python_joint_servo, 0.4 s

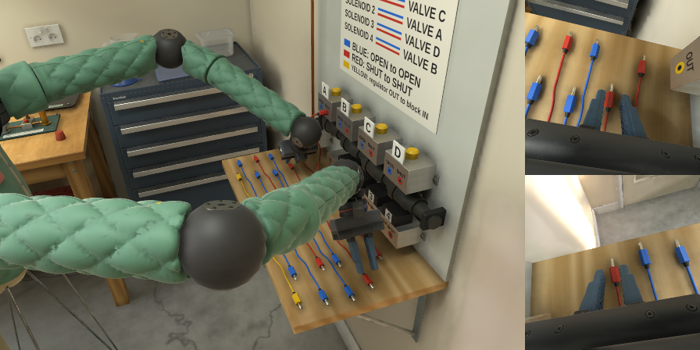R joints 93 31 -113 81 -109 100 -39, 901 -305 41, -1 -64 -77, -100 1 0, 23. L joints 95 23 -116 78 76 -99 144, 908 211 41, 1 64 -77, 100 -2 -1, 23. Torso joints 645. Base. Camera 519 -927 757, 20 82 -54, 96 -29 -7
right.servo_j([1.624, 0.548, -1.973, 1.414, -1.911, 1.744, -0.672])
right.gripper.move(0.023)
left.servo_j([1.653, 0.398, -2.029, 1.362, 1.321, -1.730, 2.515])
left.gripper.move(0.023)
torso.move(0.645)
base.move(0.000, 0.000, 0.000)

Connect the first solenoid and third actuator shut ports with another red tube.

right.servo_j([1.618, 0.544, -1.976, 1.410, -1.917, 1.739, -0.667])
left.servo_j([1.647, 0.396, -2.031, 1.357, 1.315, -1.729, 2.522])
